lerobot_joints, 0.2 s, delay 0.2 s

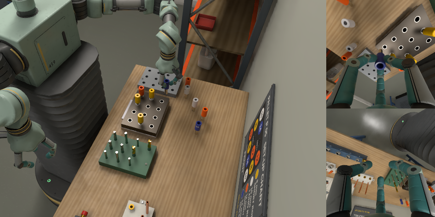R joints 101 81 -76 139 -118 133 103, 280 -353 280, 0 0 -100, 0 100 0, 45, tips 0 -31 146, 26 15 146, -26 15 146. L joints 83 43 -80 112 -135 119 -68, 467 202 169, 2 1 -100, -10 -99 -1, 19, tips 0 16 146, 16 -9 146, -16 -10 146. Torso joints 406. Base. Camera 759 -586 1041, -22 58 -78, 91 41 5
{"right_j1.pos": 101.4, "right_j2.pos": 80.5, "right_j3.pos": -75.5, "right_j4.pos": 139.1, "right_j5.pos": -117.8, "right_j6.pos": 132.8, "right_j7.pos": 102.8, "right_grip.pos": 31, "right_thumb_x.pos": 0.0, "right_thumb_y.pos": -30.6, "right_thumb_z.pos": 146.3, "right_index_x.pos": 26.2, "right_index_y.pos": 15.1, "right_index_z.pos": 146.5, "right_middle_x.pos": -26.2, "right_middle_y.pos": 15.1, "right_middle_z.pos": 146.5, "left_j1.pos": 82.7, "left_j2.pos": 43.1, "left_j3.pos": -80.3, "left_j4.pos": 111.5, "left_j5.pos": -135.1, "left_j6.pos": 118.5, "left_j7.pos": -68.2, "left_grip.pos": 13, "left_thumb_x.pos": 0.0, "left_thumb_y.pos": 16.3, "left_thumb_z.pos": 146.1, "left_index_x.pos": 15.8, "left_index_y.pos": -8.7, "left_index_z.pos": 146.0, "left_middle_x.pos": -15.6, "left_middle_y.pos": -9.5, "left_middle_z.pos": 146.0, "t1.pos": 405.7, "forward.pos": 0.0, "left.pos": 0.0, "turn_left.pos": 0.0}

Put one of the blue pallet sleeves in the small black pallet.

{"right_j1.pos": 101.4, "right_j2.pos": 80.5, "right_j3.pos": -75.5, "right_j4.pos": 139.1, "right_j5.pos": -117.7, "right_j6.pos": 132.8, "right_j7.pos": 102.8, "right_grip.pos": 32, "right_thumb_x.pos": 0.0, "right_thumb_y.pos": -30.9, "right_thumb_z.pos": 146.2, "right_index_x.pos": 26.4, "right_index_y.pos": 14.8, "right_index_z.pos": 146.7, "right_middle_x.pos": -26.4, "right_middle_y.pos": 14.8, "right_middle_z.pos": 146.7, "left_j1.pos": 78.8, "left_j2.pos": 31.6, "left_j3.pos": -78.6, "left_j4.pos": 124.5, "left_j5.pos": -139.8, "left_j6.pos": 124.7, "left_j7.pos": -48.1, "left_grip.pos": 3, "left_thumb_x.pos": 0.0, "left_thumb_y.pos": 7.1, "left_thumb_z.pos": 141.6, "left_index_x.pos": 3.1, "left_index_y.pos": -1.7, "left_index_z.pos": 138.9, "left_middle_x.pos": -3.4, "left_middle_y.pos": -2.0, "left_middle_z.pos": 139.5, "t1.pos": 405.8, "forward.pos": 0.0, "left.pos": 0.0, "turn_left.pos": 0.0}
